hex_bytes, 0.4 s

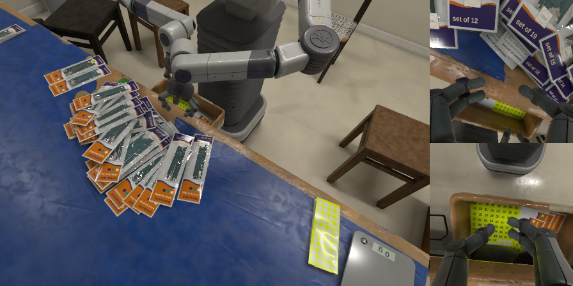R -122 731 756, 0 100 0, 91 0 -42, 21, tips 0 -19 146, 12 19 147, -12 19 147. L -100 680 566, -14 99 -9, -98 -12 18, 51, tips 0 36 134, 12 -32 132, -12 -32 132. Camera 1474, 5 84 54, 100 -5 0

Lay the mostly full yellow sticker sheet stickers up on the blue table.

800800800800800800D598008008008008008008008008007E07E48FB800800800A158007DD7E780080F7F080081D7F3
